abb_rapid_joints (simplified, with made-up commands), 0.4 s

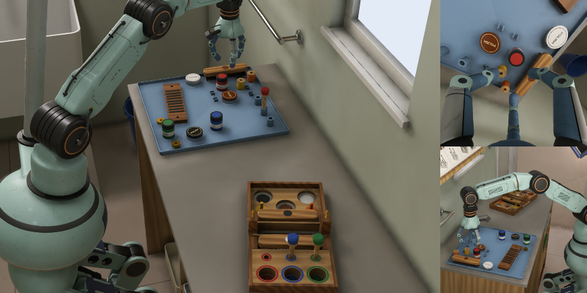R joints -33 41 51 -6 79 -53, 526 342 114, 0 0 -100, 5 100 0, 57, tips 0 -36 147, 31 18 147, -32 18 147. Torso joints 164. Base. Camera -55 -1416 1189, 24 75 -61, 95 -30 0
MoveAbsJ [-33.3,41.2,51.1,-6.2,78.5,-53.1], v10, fine, tool0;
g_MoveTo 57.0;
Set_thumb [0.0,-36.5,146.5];
Set_index [31.2,18.2,146.6];
Set_middle [-32.0,18.2,147.0];
Set_torso [163.8];
Set_base [0.0,0.0,0.0];

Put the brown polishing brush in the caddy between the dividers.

MoveAbsJ [-37.6,55.7,29.0,-6.8,86.5,-51.0], v300, fine, tool0;
g_MoveTo 56.8;
Set_thumb [0.0,-37.2,146.5];
Set_index [31.0,18.2,146.6];
Set_middle [-32.0,18.1,147.0];
